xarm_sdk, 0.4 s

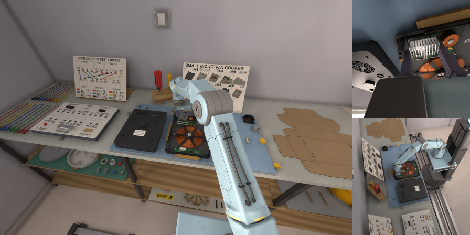R 644 283 57, 0 -1 -100, 1 -100 1, 49. Base. Camera 23 198 597, 74 12 -67, 16 -99 0
arm.set_servo_cartesian([644.0, 283.2, 56.7, 179.6, 0.1, 0.3])
arm.set_gripper_position(575)
base.move(0.0, 0.0, 0.0)

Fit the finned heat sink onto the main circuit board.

arm.set_servo_cartesian([643.8, 283.5, 52.2, 179.6, 0.1, 0.3])
arm.set_gripper_position(460)
